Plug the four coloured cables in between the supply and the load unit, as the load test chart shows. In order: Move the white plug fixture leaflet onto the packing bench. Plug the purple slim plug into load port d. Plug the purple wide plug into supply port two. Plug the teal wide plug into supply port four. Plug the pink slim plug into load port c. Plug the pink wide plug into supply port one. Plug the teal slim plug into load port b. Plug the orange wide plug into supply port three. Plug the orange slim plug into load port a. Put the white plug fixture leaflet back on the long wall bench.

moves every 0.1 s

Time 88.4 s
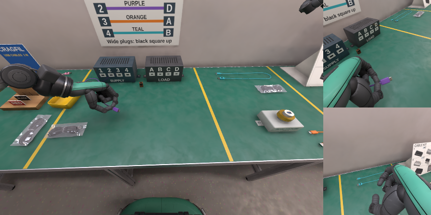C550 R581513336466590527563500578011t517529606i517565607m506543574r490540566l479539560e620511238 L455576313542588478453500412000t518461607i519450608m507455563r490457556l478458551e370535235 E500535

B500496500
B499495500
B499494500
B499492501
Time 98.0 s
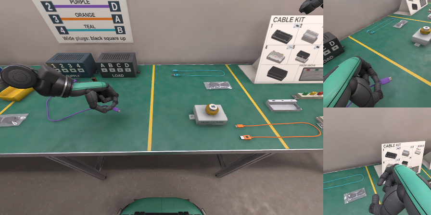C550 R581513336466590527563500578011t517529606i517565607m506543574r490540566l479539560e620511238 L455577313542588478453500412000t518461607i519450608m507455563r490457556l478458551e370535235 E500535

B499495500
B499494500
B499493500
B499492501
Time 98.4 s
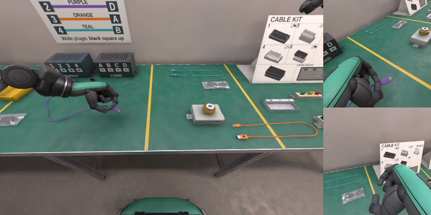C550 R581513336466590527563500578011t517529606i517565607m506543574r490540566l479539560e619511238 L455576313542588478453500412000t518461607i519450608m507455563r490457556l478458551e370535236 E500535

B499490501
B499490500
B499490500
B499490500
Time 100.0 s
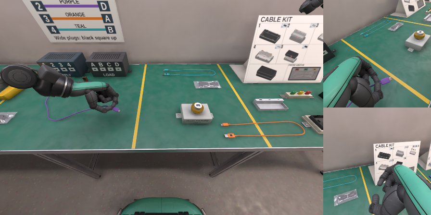C550 R581513336466590527563500578011t517529606i517565607m506543574r490540566l479539560e620511238 L455577313542588478453500412000t518461607i519450608m507455563r490457556l478458551e370535236 E500535

B499494500
B499493500
B499492500
B499491500
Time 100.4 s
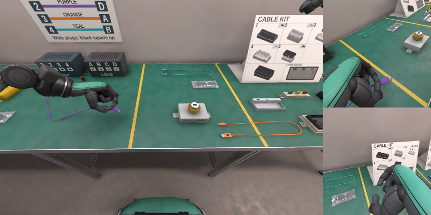C550 R581513336466590527563500578011t517529606i517565607m506543574r490540566l479539560e619511239 L455576313542588478453500412000t518461607i519450608m507455563r490457556l478458551e370535235 E500535

B499490500
B498490501
B498490501
B499489500
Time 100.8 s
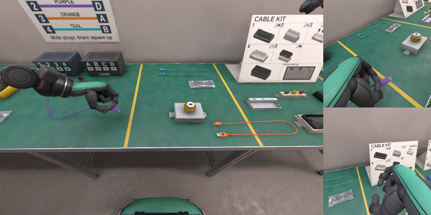C550 R581513336466590527563500578011t517529606i517565607m506543574r490540566l479539560e619511239 L455576313542588478453500412000t518461607i519450608m507455563r490457556l478458551e370535236 E500535

B499490500
B499491500
B499492501
B499492501
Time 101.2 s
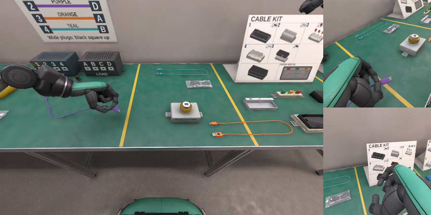C550 R581513336466590527563500578011t517529606i517565607m506543574r490540566l479539560e620511238 L455576313542588478453500412000t518461607i519450608m507455563r490457556l478458551e370535236 E500535

B499494500
B499496500
hold
B500499500
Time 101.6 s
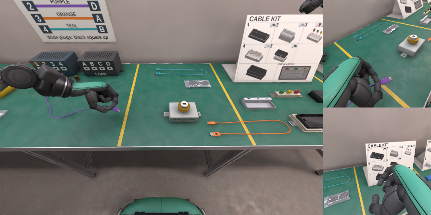C550 R581513336466590527563500578011t517529606i517565607m506543574r490540566l479539560e620511239 L455576313542588478453500412000t518461607i519450608m507455563r490457556l478458551e370535236 E500535

B500498500
B500497500
B500496500
B499495500
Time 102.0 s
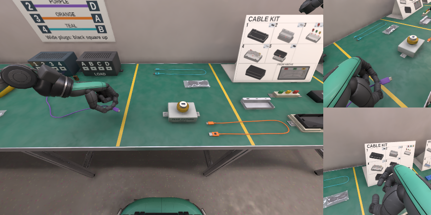C550 R581513336466590527563500578011t517529606i517565607m506543574r490540566l479539560e620511238 L455576313542588478453500412000t518461607i519450608m507455563r490457556l478458551e370535236 E500535

B499493500
B499492500
B499491501
B498490501
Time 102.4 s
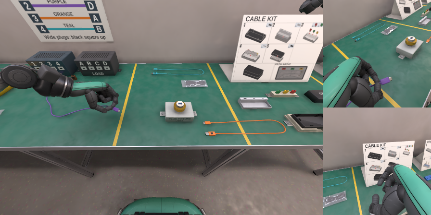C550 R581513336466590527563500578011t517529606i517565607m506543574r490540566l479539560e619511238 L455576313542588478453500412000t518461607i519450608m507455563r490457556l478458551e370535236 E500535

B499489500
B499489500
B499490500
B498490501
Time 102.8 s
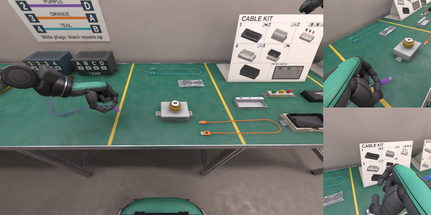C550 R581513336466590527563500578011t517529606i517565607m506543574r490540566l479539560e619511238 L455576313542588478453500412000t518461607i519450608m507455563r490457556l478458551e369535235 E500535

B499491500
B499491500
B499493500
B499494501
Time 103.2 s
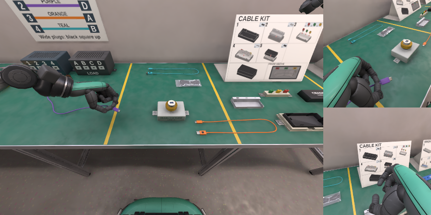C550 R581513336466590527563500578011t517529606i517565607m506543574r490540566l479539560e619511238 L455576313542588478453500412000t518461607i519450608m507455563r490457556l478458551e370535236 E500535

B499495500
hold
B500499500
B500497500
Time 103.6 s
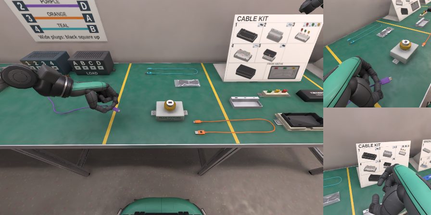C550 R581513336466590527563500578011t517529606i517565607m506543574r490540566l479539560e620511239 L455576313542588478453500412000t518461607i519450608m507455563r490457556l478458551e370535236 E500535

B499493501
B499490501
B499491500
hold
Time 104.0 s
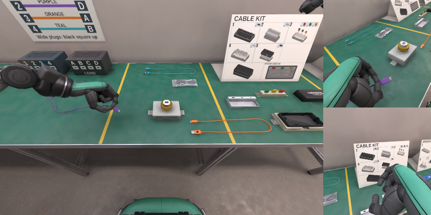C550 R581514336466590527563500578011t517529606i517565607m506543574r490540566l479539560e619511239 L455576313542588478453500412000t518461607i519450608m507455563r490457556l478458551e369535236 E500535

hold
L497500500500500500500
hold
hold
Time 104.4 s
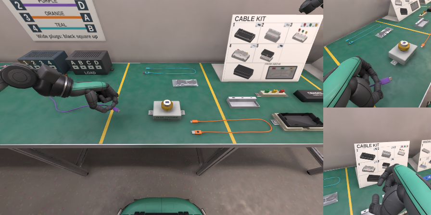C550 R580513336466590527563500578011t517529606i517565607m506543574r490540566l479539560e620511238 L455576313542588478453500412000t518461607i519450608m507455563r490457556l478458551e370535236 E500535

hold
hold
hold
hold
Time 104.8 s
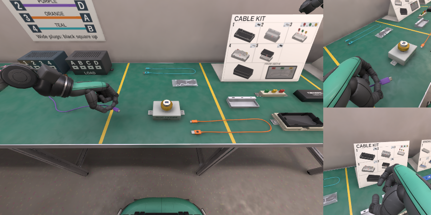C550 R581513336466590527563500578011t517529606i517565607m506543574r490540566l479539560e620511238 L455576313542588478453500412000t518461607i519450608m507455563r490457556l478458551e370535236 E500535

hold
L500499501500498500500
L499499503500495500500
L498499506500491500500
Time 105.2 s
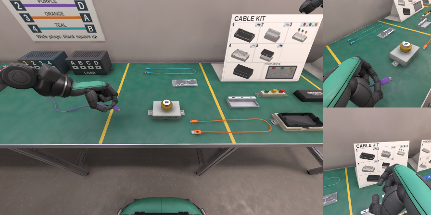C550 R581513336466590527563500578011t517529606i517565607m506543574r490540566l479539560e620511238 L455576314543588480457500410000t518461607i519450608m507455563r490457556l478458551e370535235 E500535

L498498509500487500500
L498498511500484500500
L497497513501481500500
L497497514501480501500
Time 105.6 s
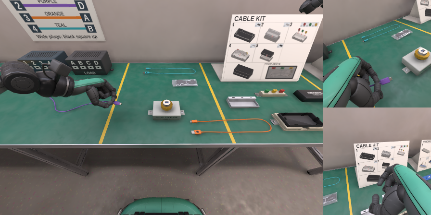C550 R581513336466590527563500578011t517529606i517565607m506543574r490540566l479539560e620511238 L454575319546588491480500402000t518461607i519450608m507455563r490457556l478458551e370535235 E500535

L497497514500480501500t501489493i502511492
L498497514500480500500
L498497513501481500500t501490494i502510493
L498497513501481500500
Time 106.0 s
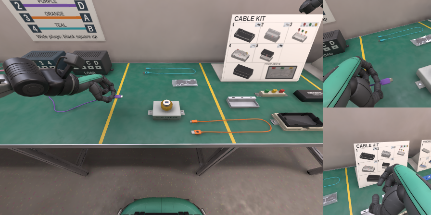C550 R581513336466590527563500578011t517529606i517565607m506543574r490540566l479539560e620511238 L453574325547588504508500400000t518461607i520450609m507455563r490457556l478458551e371536238 E500535

L497497514500480500500
L498497514500480500500
L498498514500480501500t501489493i502511492
L497498514500480501500t501487492i502512491
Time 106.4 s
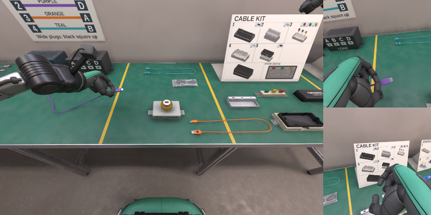C550 R581513336466590527563500578011t517529606i517565607m506543574r490540566l479539560e620511238 L452573332544588517536500407000t518461607i520450608m507455563r490457556l478458551e373539244 E500535

L494499515500480501500t502485490i503514489
L487501517500481501500t501489494i502510493m500499499e508503517
L480503520499481502500t501490494e507502515
L473505523499480502500e507503513
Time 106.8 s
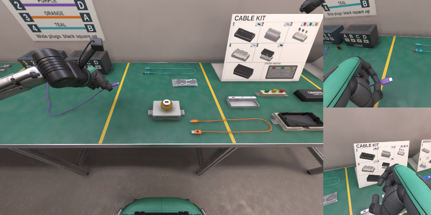C550 R581513336466590527563500578011t517529606i517565607m506543574r490540566l479539560e620511238 L446573339537589527558500418000t518461607i519450609m507454562r490457556l478458551e376540251 E500535

L468507524499480502500t501489493i502511492
L464508525498481502500t501490494i502510493
L462508526498481502500t501488493i502511492m500501501
L462508527498481502500t502486491i503513490
